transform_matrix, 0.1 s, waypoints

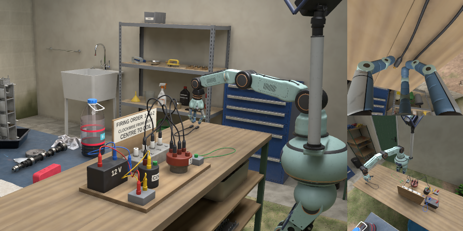R 705 -215 901, 12 -11 -99, 99 -1 12, 19, tips 0 -34 147, 8 5 146, -8 5 147. Base. Camera -285 1874 1491, 47 -85 -24, -87 -49 3
matrix: 0.024 0.993 0.116 0.705 0.994 -0.012 -0.105 -0.215 -0.103 0.118 -0.988 0.901; gripper: 0.019; thumb: 0.000 -0.034 0.147; index: 0.008 0.005 0.146; middle: -0.008 0.005 0.147
base: 0.000 0.000 0.000

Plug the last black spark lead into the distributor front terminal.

matrix: 0.016 0.993 0.120 0.706 0.995 -0.004 -0.100 -0.214 -0.099 0.121 -0.988 0.888; thumb: 0.000 -0.033 0.147; index: 0.008 0.005 0.147
